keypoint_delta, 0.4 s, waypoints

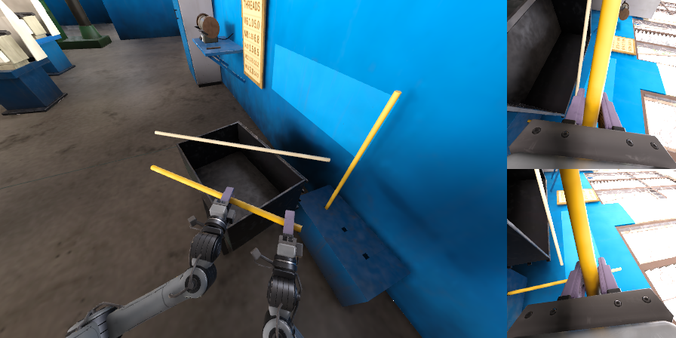R 118 511 265, 21 -21 96, -12 -98 -18, 26. L -89 528 366, 21 15 97, 4 -99 14, 26. Base. Head 24 47. Camera 954, 0 73 68, 100 0 0

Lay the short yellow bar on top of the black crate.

R494535608495543495507593515 L498533616489595484486539480 B500500500
